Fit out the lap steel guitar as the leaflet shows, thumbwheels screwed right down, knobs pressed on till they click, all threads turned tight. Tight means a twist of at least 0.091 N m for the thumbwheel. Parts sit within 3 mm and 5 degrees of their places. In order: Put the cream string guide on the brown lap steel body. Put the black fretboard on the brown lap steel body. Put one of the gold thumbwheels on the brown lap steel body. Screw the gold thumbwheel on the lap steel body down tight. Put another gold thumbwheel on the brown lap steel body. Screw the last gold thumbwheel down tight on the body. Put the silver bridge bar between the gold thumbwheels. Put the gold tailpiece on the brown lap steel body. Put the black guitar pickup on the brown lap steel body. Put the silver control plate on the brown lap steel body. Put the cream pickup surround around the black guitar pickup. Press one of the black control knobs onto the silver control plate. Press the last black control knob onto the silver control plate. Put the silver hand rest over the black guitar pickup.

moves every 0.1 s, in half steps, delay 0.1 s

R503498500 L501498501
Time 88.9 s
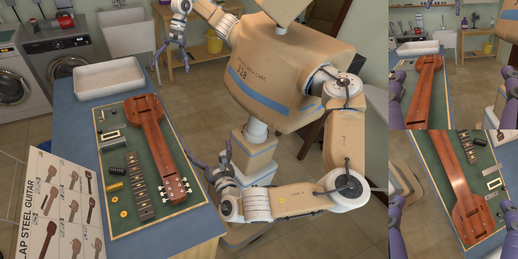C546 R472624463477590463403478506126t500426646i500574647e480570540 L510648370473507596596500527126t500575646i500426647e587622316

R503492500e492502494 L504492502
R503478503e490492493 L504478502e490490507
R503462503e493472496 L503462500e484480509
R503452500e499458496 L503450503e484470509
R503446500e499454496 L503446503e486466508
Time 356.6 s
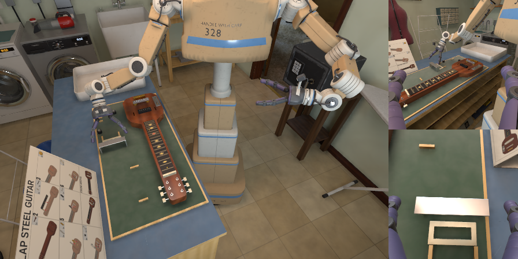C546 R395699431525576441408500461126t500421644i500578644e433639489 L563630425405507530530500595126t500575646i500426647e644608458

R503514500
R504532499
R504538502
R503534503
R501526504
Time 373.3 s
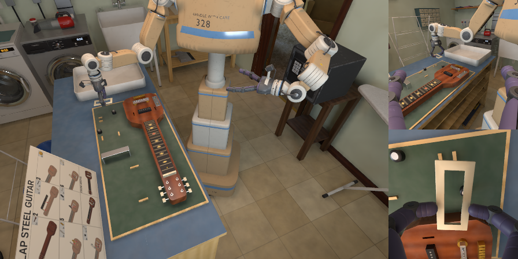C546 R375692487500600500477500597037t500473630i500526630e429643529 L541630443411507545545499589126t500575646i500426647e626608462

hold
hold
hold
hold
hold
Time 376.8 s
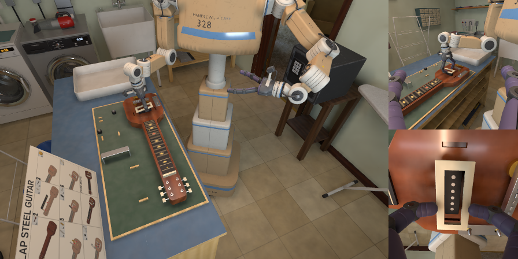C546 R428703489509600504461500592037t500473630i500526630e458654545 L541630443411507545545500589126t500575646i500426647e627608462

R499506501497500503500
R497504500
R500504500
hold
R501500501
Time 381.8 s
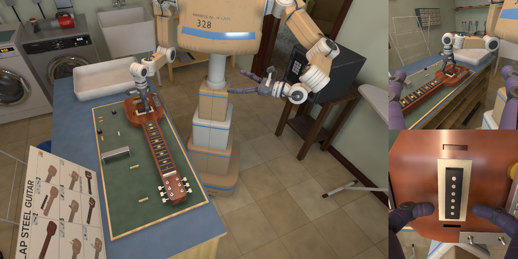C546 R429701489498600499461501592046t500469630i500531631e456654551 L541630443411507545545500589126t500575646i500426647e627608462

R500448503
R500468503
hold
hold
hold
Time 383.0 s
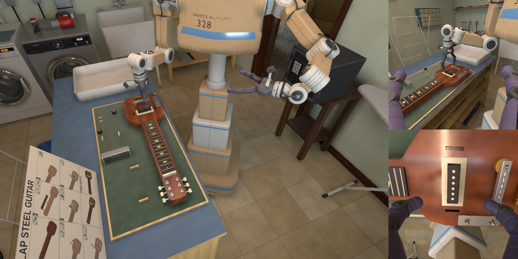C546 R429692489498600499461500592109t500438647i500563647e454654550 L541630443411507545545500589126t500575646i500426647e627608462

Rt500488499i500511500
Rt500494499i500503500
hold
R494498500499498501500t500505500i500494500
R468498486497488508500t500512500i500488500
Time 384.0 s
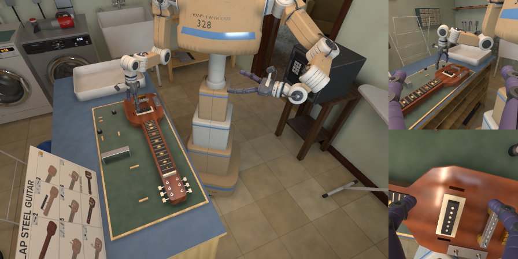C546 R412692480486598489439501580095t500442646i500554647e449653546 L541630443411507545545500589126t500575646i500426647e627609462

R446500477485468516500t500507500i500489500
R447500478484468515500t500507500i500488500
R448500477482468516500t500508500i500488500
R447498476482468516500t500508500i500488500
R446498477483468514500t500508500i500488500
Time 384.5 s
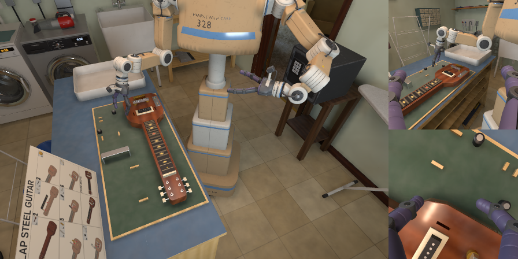C546 R397693472479593470419500558066t500454646i500536647e453653540 L541630443411507545545500589126t500575646i500426647e627609462

R446500480481468512500t500508500i500495500
R444500478481468512500t500509500i500495500
R443500477481468509500t500512500i500496500
R439502475480468508500t500508500i500499500e454472442
R436504472480468508500t500508498i500485496
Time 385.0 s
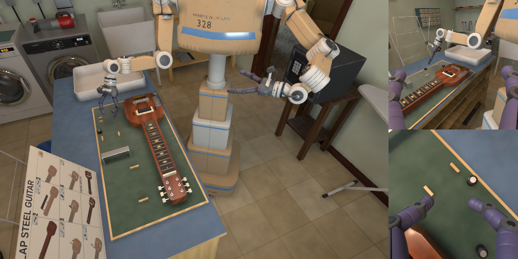C546 R382694464484584449405501531042t500469646i500528647e452647522 L542630443411507545545500589126t500575646i500426647e627609462

R433514472481470506500t500504500i500499500
R436526472481472504500t500510498i500488497
R457538483489484502500t500501501i500505502
R478544494496494501500i500505501
R494532503499500501500
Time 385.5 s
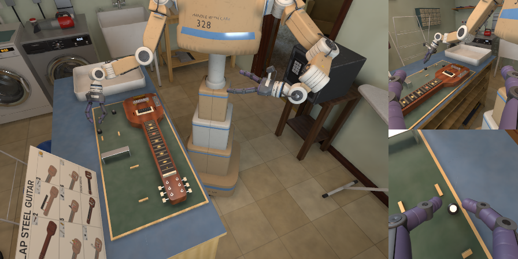C546 R369702457493577436401501512032t500475646i500523646e431641522 L541630443411507545545500589126t500575646i500426647e627609463

hold
hold
R503498503
R503502503
R504518504
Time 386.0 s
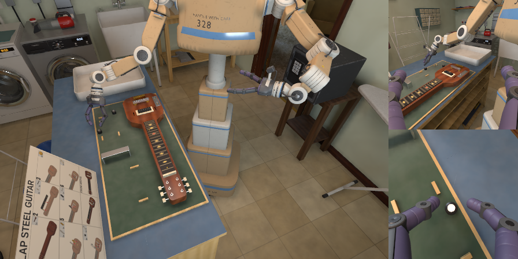C546 R369704457492576436401500512036t500473646i500526647e431641523 L541630443411507545545500589126t500575646i500426647e627609462

R507536504
R506542503
R503538503
R501530501
R500520503
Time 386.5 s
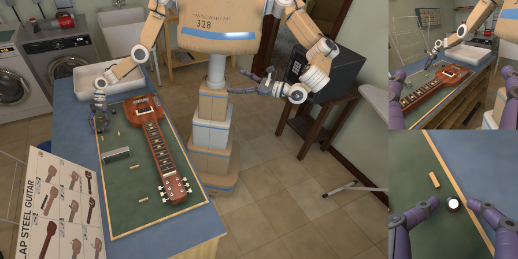C546 R369714457492576436401500512036t500473646i500526647e426640525 L541630443411507545545500589126t500575646i500426647e627609462

R501508504
R503500503
hold
Rt500506500i500495500
hold
Rt500506500i500495500
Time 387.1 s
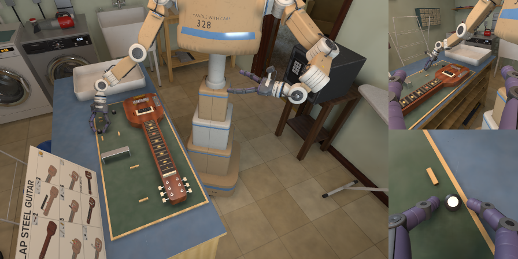C546 R369716458492576436401500512031t500476646i500524647e424639525 L541630443411507545545500589126t500575646i500426647e627609462

Rt500506500i500495500
Rt500506500i500495500
Rt500506500i500495500
Rt500506497i500491497
Rt500518491i500473487
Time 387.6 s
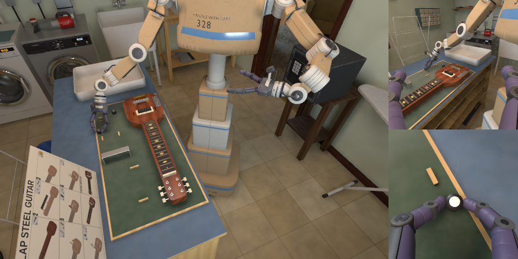C546 R369716458492576436401500512020t500483647i500520647e424639525 L541630443411507545545500589126t500575646i500426647e627609462

Rt500529483i500458474
Rt500531482i500456471
Ri500456471
hold
hold
hold
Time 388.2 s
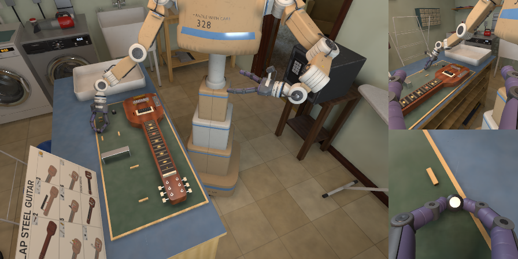C546 R369716458492577436401500512015t500486645i500517645e424639525 L541630443411507545545500589126t500575646i500426647e627609462

hold
R506494503
hold
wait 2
R503488500
R503476500
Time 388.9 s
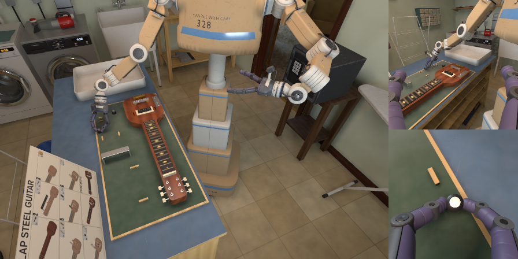C546 R370716458492577436401500512015t500486645i500517645e426640525 L541630443411507545545500589126t500575646i500426647e627609462

R501460501
R501446501
R501430501
R504420502
R504424502
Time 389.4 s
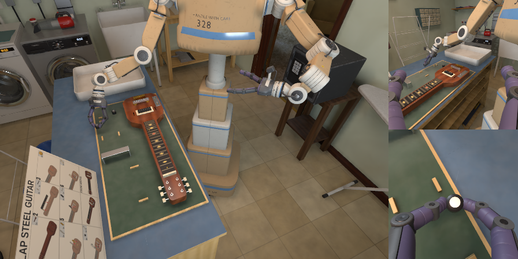C546 R370703458492577436401500512015t500486645i500517645e433642522 L541630443411507545545500589126t500575646i500426647e627609462

R501436501
R499460501
R501484501
hold
hold
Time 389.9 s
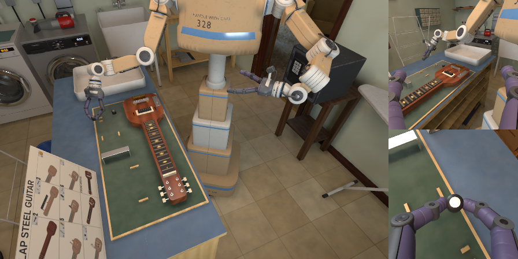C546 R370692458492577436401500512015t500486645i500517645e435641518 L541630443411507545545500589126t500575646i500426647e627609462

B499500499
B493501489
B482503472
B472506457
B468507450
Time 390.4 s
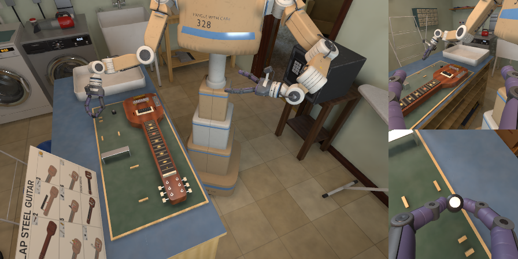C546 R367692471489577437402500518015t500486645i500517645e437641532 L537630446413507550550499587126t500575646i500426647e624609462

B470506453
B479504468
B490502484
hold
hold
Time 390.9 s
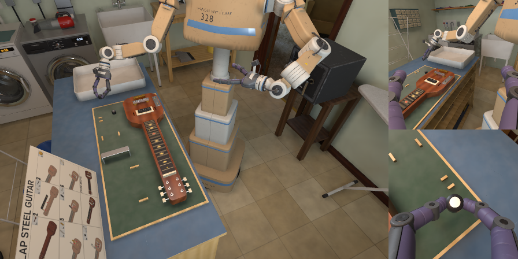C546 R365692501481576438404500529015t500486645i500517645e439641550 L531630458420507559560500580126t500575646i500426647e618608461

hold
hold
hold
hold
hold
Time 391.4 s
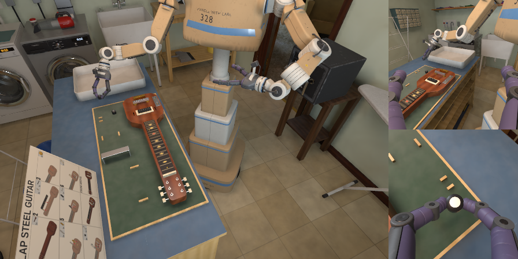C546 R365692501481576438404500529015t500486645i500517645e439641550 L531630457420507559560500580126t500575646i500426647e619609461

hold
hold
hold
Re488504522
R501496501e476506542
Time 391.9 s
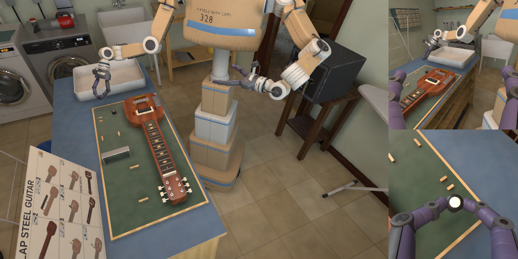C546 R365692501481576438404500529015t500486645i500517645e439641551 L531630457420507559560500580126t500575646i500426647e619609461

Re471504551
Re469500551
Re467498553
Re467494553
R503496503e466488551
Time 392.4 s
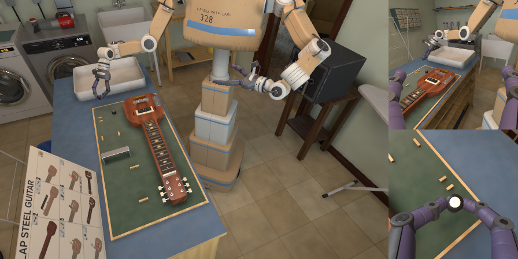C546 R364692501481577439404500529015t500486645i500517645e431642565 L531630457420507559560500580126t500575646i500426647e619609461

Re466484548
Re464480547
Re465476544
Re465472541
Re465470536
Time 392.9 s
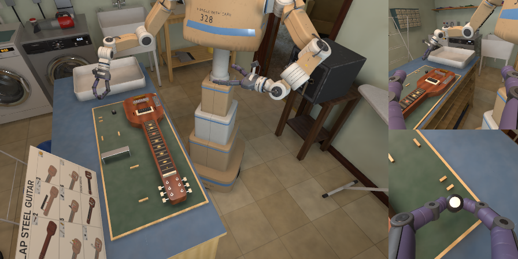C546 R365692501481577439404500529015t500486645i500517645e422637577 L531630457420507559560500580126t500575646i500426647e619609461

Re465466533
R511496503e469466531
R534496504500496500500e489484532
R559498505500490500500
R579498506497486500500
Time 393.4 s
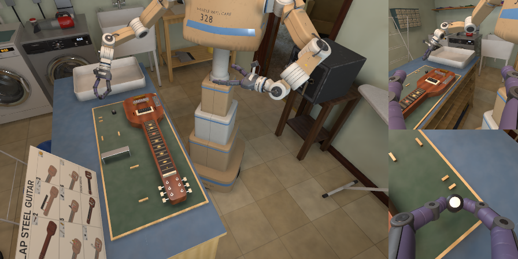C546 R369692501482577439404500528015t500486645i500517645e418632587 L531630457420507559560500580126t500575646i500426647e619608461

R590496506497484500500
R599498506500480500500
R600498505500478500500
R600498505499478499500
R600498505499476499500
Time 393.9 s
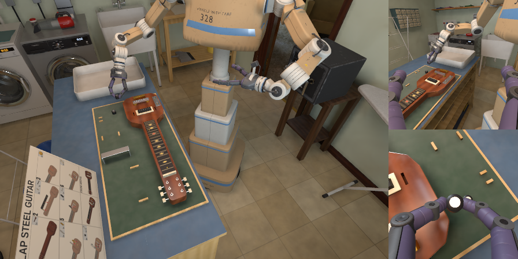C546 R394692503493577436401500511015t500486645i500517645e426637597 L531630457420507559560500580126t500575646i500426647e619608461

R602500506500476500500
R602500506500476500500
R599498506499478499500
R599498506499478499500
R596500506500480500500
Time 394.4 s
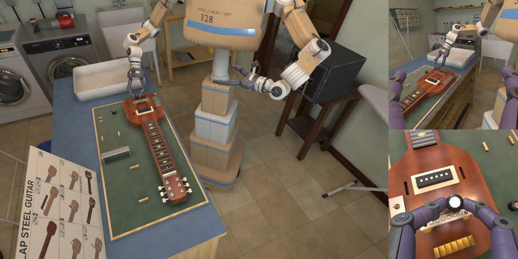C546 R421693504506576436400500490015t500486645i500517645e433640602 L531630457420507559560500580126t500575646i500426647e618608461

R593502506501482499500
R578506504499486499500
R561514504499490499500
R538524503
R517524503
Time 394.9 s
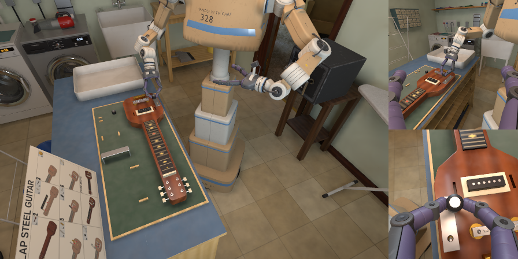C546 R442695505514576437403500478015t500486645i500517645e440643604 L531630457420507559560500580126t500575646i500426647e618608461

R507516504
hold
hold
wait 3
R499498501
hold
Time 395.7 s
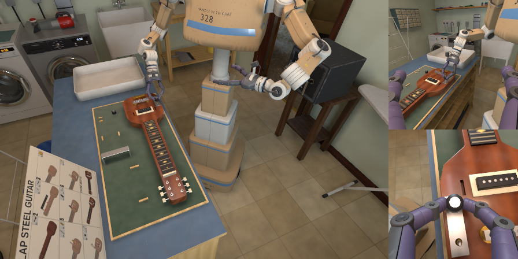C546 R443699505515576437403500477015t500486645i500517645e442644604 L531630457420507559560500580126t500575646i500426647e618608461

hold
hold
R501498501501500501500
R501498501507500502500
R501500501510500502500
R501504501
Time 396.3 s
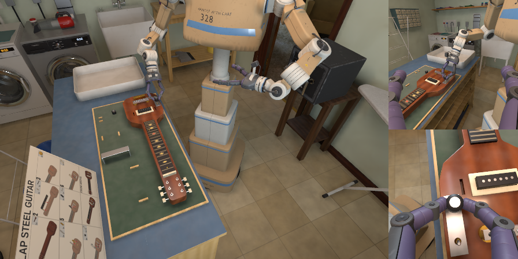C546 R443699505514579440403500478015t500486645i500517645e441644602 L531630457420507559560500580126t500575646i500426647e618608461

R500506503
R501506504
R503508503
R501508501
R501508501
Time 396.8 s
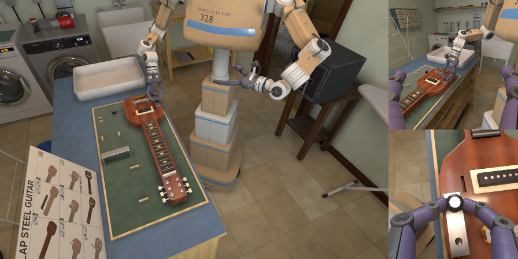C546 R443702505514579441403500478015t500486645i500517645e441644602 L531630457420507559560500580126t500575646i500426647e619608461

R501508501
R500510503t500526486i500460475
R500508503t500521490i500467482
R501506504t500516493i500473487
hold
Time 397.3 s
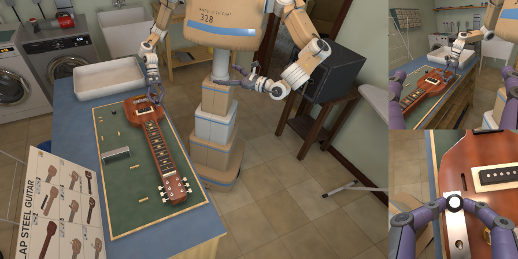C546 R443704505514579441403500477016t500485645i500517645e443645602 L531630457420507559560500580126t500575646i500426647e618608461

R500500503t500517493i500472487
Rt500521490i500468483
Rt500524488i500464480
R501498501t500528485i500460475
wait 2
R500498503
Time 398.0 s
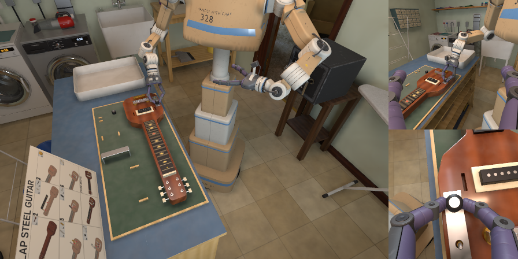C546 R443704505514579441403500477015t500485645i500517645e443645602 L531630457420507559560500580126t500575646i500426647e618608461

hold
hold
R500500503t500522489i500467483
R500506503t500516493i500475489
R501510501i500476489
R501512504t500519491i500472486
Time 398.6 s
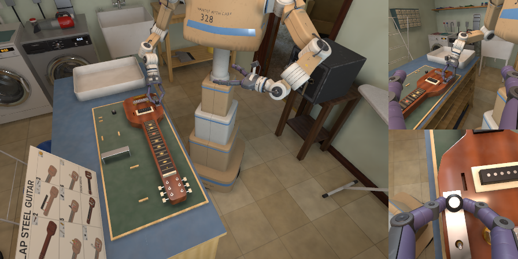C546 R443705505514579440403500478016t500485646i500517645e443645602 L531630457420507559560500580126t500575646i500426647e618608461

R500512503t500522489i500467483
R500512503t500525487i500464480
R501512504t500528485i500460476
Rt500531482i500457472
Ri500457473
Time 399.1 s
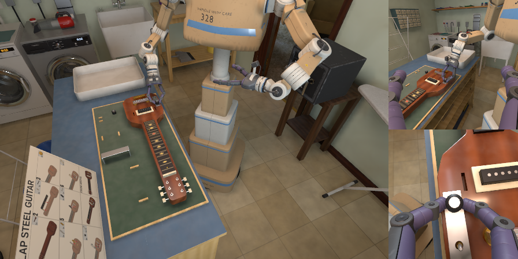C546 R443705505514579440403500478015t500485645i500517645e443645602 L531630457420507559560500580126t500575646i500426647e618608461

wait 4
R501506504
R501502504
R500498503
R500496503
R501494504
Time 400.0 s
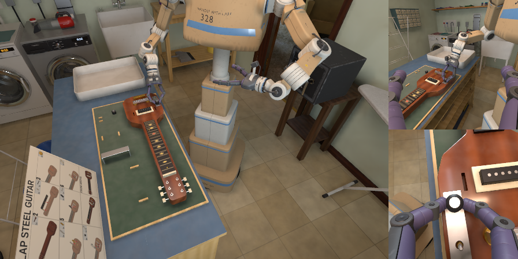C546 R443705505514579441403500477015t500485645i500517645e443645602 L531630457420507559560500580126t500575646i500426647e618608461

R501492504t500528484i500460476
R500498503t500525487i500464480
Rt500526486i500462478
hold
hold
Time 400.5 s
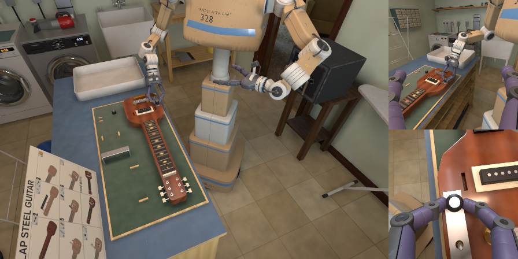C546 R443705505514579441403500478015t500485645i500517645e443645602 L531630457420507559560500580126t500575646i500426647e619608461

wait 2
Rt500523488i500467482
Rt500510496i500485495
Rt500499500i500501500
Rt500497500i500502500
Rt500496500i500504500
Rt500493500i500506500
Rt500493500i500506500
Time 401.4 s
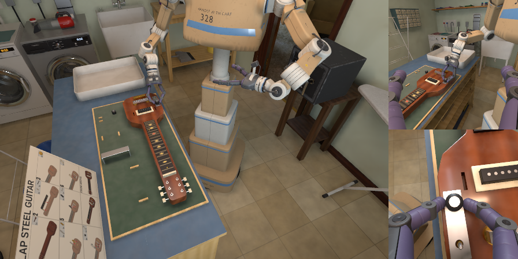C546 R443705505514579441403500478026t500480646i500522646e443645602 L531630457420507559560500580126t500575646i500426647e618608461

Ri500503501
R501494501
R499474501
R491450503t500498500i500501500
R472444499500512500500t500498501
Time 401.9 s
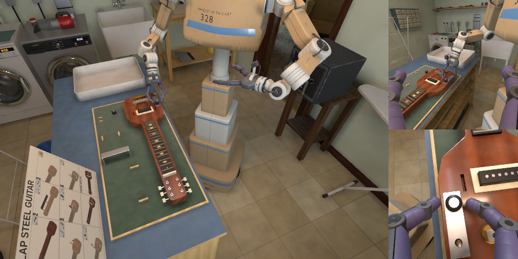C546 R442700505514579441403500478034t500474645i500525647e440644602 L531630457420507559560500580126t500575646i500426647e618608461

R449454495499528499500
R439472494497536500500
R439486494497538500500
R445496494499538501500
R446498495499538501500
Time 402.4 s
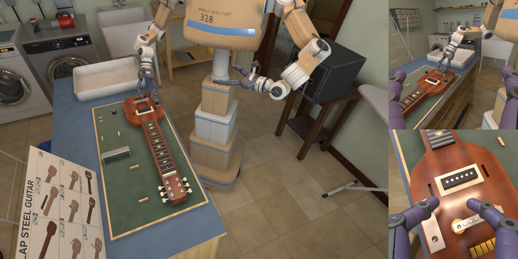C546 R426693503495579438400500508037t500473646i500526646e441644602 L531630457420507559560500580126t500575646i500426647e619608461

R451498497499538501500
R452496496499538501500
R452496496499538501500
R454496494497538503500
R454498494497538503500
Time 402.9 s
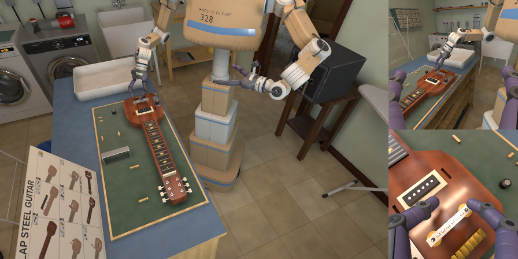C546 R412693501474578442409501541037t500473646i500526646e447648599 L531630457420507559560500580126t500575646i500426647e619608461

R454498494500538503500e506508478
R454496494500538503500e494504476
R452496496499538501500e484502474
R451496497499538501500e474498469
R448496494498538504500e466494463
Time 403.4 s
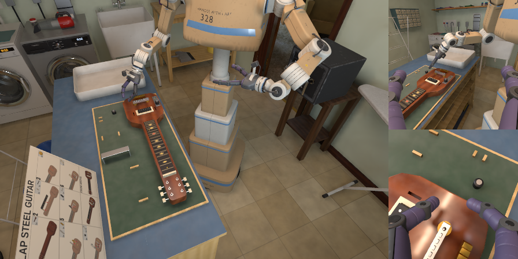C546 R399693500456577454429501570037t500473646i500526646e445649592 L531630457420507559560500580126t500575646i500426647e619609461

R445498494498538504500e462492456
R441500492500538503500
R438510492500538503500
R437522491500536503500
R452536496500526503500
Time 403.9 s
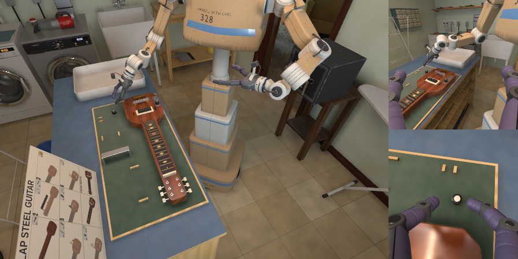C546 R382696497441576472457500590037t500473646i500526646e438647578 L531630457420507559559500580126t500575646i500426647e619609461

R476544498
R494532503
R501512504
hold
hold
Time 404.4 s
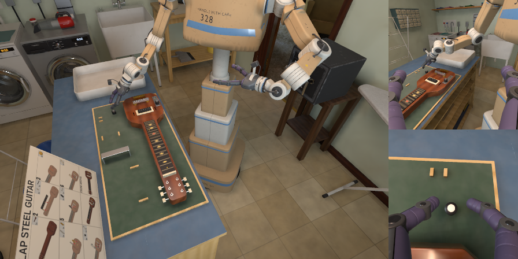C546 R379703497439575475461500592037t500473646i500526646e439647574 L531630457420507559559500580126t500575646i500426647e619609461

R501518499
R503538497
R504544499
R503540500e504498480
R503532503
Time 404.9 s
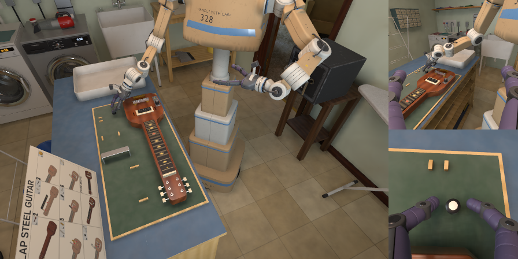C546 R379713496439575475461500592037t500473646i500526646e441648571 L531630457420507559560500580126t500575646i500426647e619609461

R500520503
R501510501
hold
hold
Rt500506500i500495500
hold
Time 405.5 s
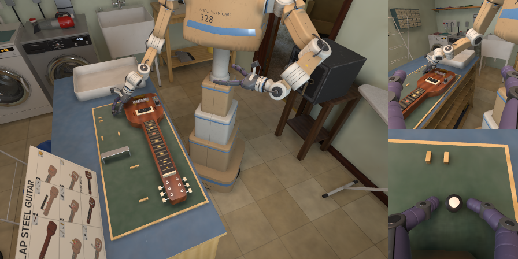C546 R379716496439575474461500592036t500473646i500526646e441648569 L531630457420507559560500580126t500575646i500426647e619609461

Rt500506500
Rt500506500i500495500
Rt500506500i500495500
Rt500506500i500495500
Rt500507497i500491497
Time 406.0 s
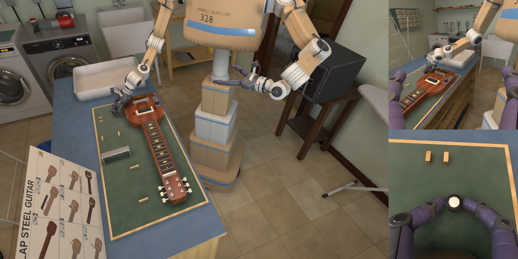C546 R379716496439575474461500592021t500482647i500520647e441648570 L531630457420507559560500580126t500575646i500426647e619609461

Rt500519491i500473487
Rt500529483i500458474
Rt500531481i500455470
Ri500455470
Rt500527485i500457474
